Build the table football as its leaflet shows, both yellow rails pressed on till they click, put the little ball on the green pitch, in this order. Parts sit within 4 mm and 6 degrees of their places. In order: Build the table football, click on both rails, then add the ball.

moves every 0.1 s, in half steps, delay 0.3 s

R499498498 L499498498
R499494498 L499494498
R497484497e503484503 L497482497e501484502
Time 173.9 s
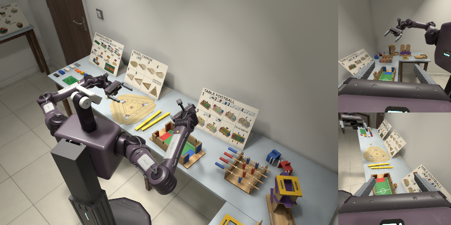C543 R509756529480550584582462542110e488732399 L425766577581507442441512420110e305766562

R497468497e503466503 L497468497e501468502
R497456497e504458502 L497456497e501458502
R497448497e505458503 L497448497e503456503
R497448500e505456503 L499450498e503456503
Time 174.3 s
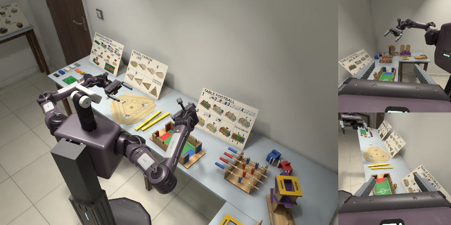C543 R509753529480550584582462542110e488731399 L425764577581507442441512420110e305764562

R497456500e504456505 L499458498e503460503
R499462498e503460503 L499462498e501462502
R497462497e504464502 L499462498e501464502
R497462497e504462502 L497460497e501464502
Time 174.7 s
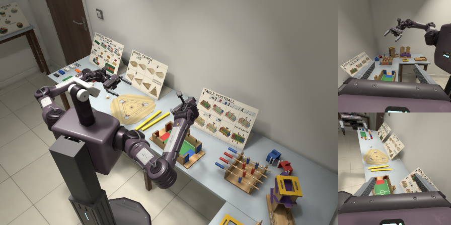C543 R509743529480550584582462542110e488722399 L425753577581507442441512420110e305755563

R497460497e504460502 L497460497e501462502
R499460498e504458502 L496460498e501460502
R499466498e504458502 L497468500e501462502
R499480498e504468502 L499480498e503470500
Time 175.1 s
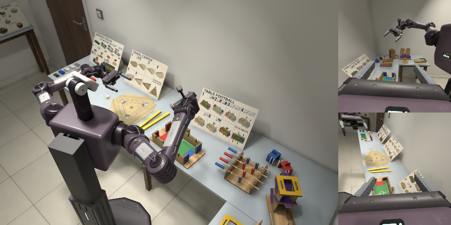C543 R509734529480550584582462542110e488713399 L425745577581507442441512420110e305746563

hold
hold
hold
hold
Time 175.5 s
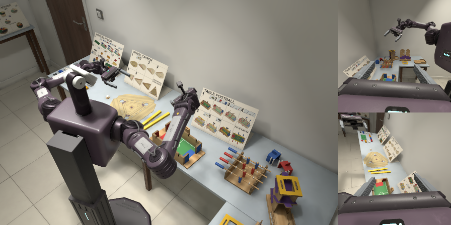C543 R509729529480550584582462542110e488705399 L425739577581507442441512420110e305738562

hold
B501498501
B504491504
B509482509
B515471515
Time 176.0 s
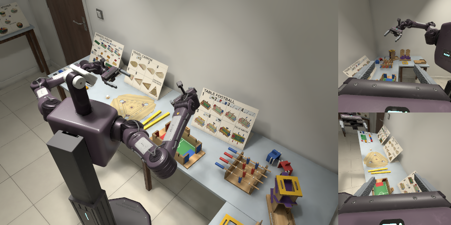C543 R509729529480550584582462542110e488705399 L425739577581507442441512420110e305738562

R510504499 B520462519
B523455522
B526449525
B529445528
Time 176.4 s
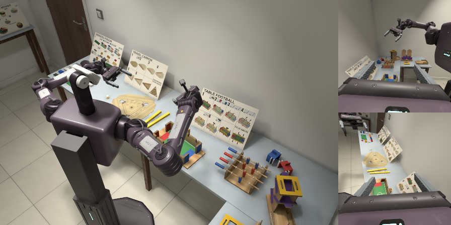C543 R514728533478550584581461544110e498705403 L429739579583507444444512418110e311738561

B530444529
B529444528
B529445528
B527448526
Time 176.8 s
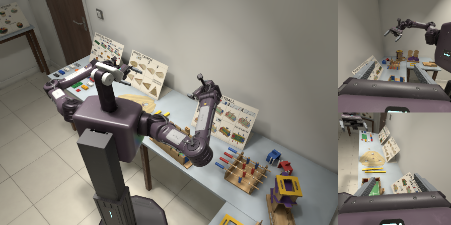C543 R535729546471550582577462551110e527705414 L446739584587507451450512414110e328738558

B524453523
B521460520
B516469516
B511478511
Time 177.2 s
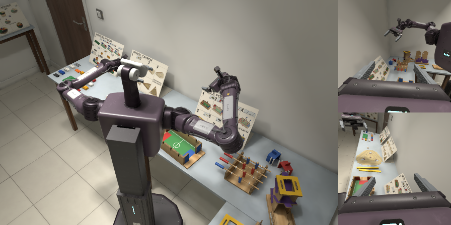C543 R555729561464550579573462557110e558705430 L463739593591507458458512410110e348738556

B506488506
hold
hold
hold
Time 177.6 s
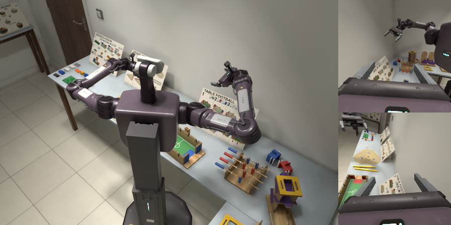C543 R566729572460550577570462561110e576705440 L473739598593507463462512408110e359738555

hold
hold
hold
R500498497
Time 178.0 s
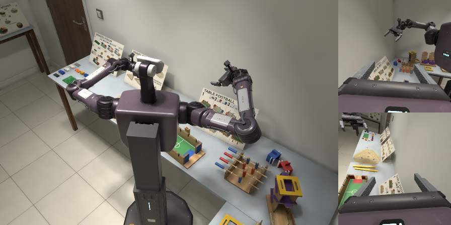C543 R565728572460550577569462561110e577705440 L472739598593507463463512408110e360738555

hold
hold
hold
R508508493499506498460 L495502504504498505500
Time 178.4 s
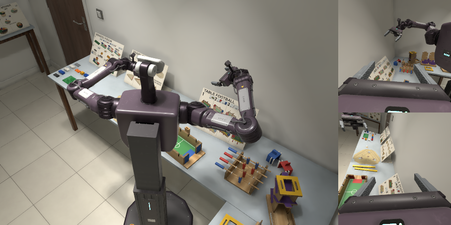C543 R567729572460550577570462561110e577705441 L474739598593507463462512408110e360738555

R518518487496512498460e495508494 L492506512508494509500
R530526479489518496460e501518492 L486508520515488514500
R537534473483524493500e501518492 L481512527519484518500
R539538471481528490460e500512494 L477516531520482523500
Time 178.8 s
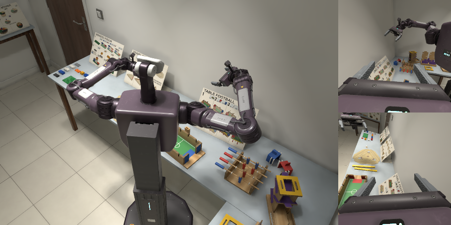C543 R567729572462550577571462560110e576705440 L473739599593509464463512408110e360737555

R537538473480528489460e504506502 L474516534520482525500
R536536474478526490461e511500509 L475516535521482527500
R536536474477526491500e514494517 L475516538521482527500
R536534474477528491500e510482515 L475516535518482527500
